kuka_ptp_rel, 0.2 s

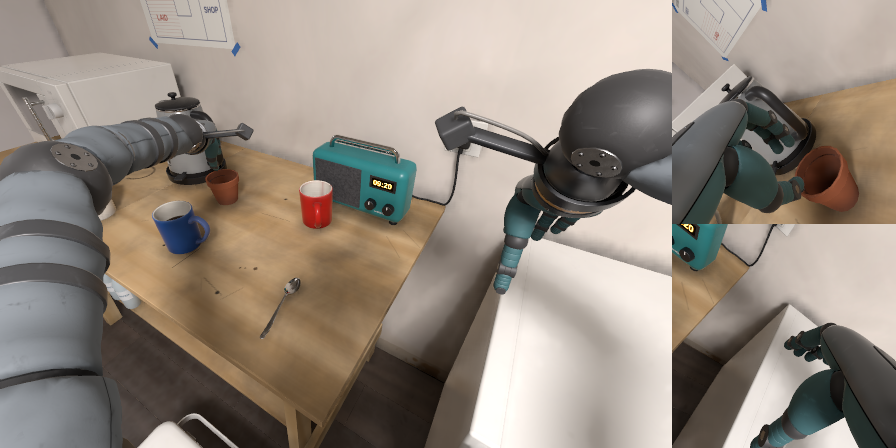R joints 113 18 -87 93 -103 89 -105, 483 8 1068, 0 0 -100, 100 0 0, 96, tips 15 -12 123, 21 106 124, 4 106 125, -13 107 122, -28 104 102. L joints -58 124 21 44 82 -22 56, 560 654 1008, 30 33 -90, -63 -64 -44, 34, tips 15 -22 124, 24 -71 126, 7 -71 125, -10 -40 66, -21 -39 60. Torso joints 668. Camera 129 48 1329, 68 41 -61, 52 -85 0

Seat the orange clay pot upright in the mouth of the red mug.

R: PTP_REL {A1 -0.20, A2 -0.02, A3 0.20, A4 0.11, A5 -0.19, A6 0.16, A7 0.09}
L: PTP_REL {A1 1.52, A2 0.02, A3 1.47, A4 -0.78, A5 2.15, A6 -1.97, A7 -4.26}
L: GRIP(33.6)
SET_torso({t1 -15.4})
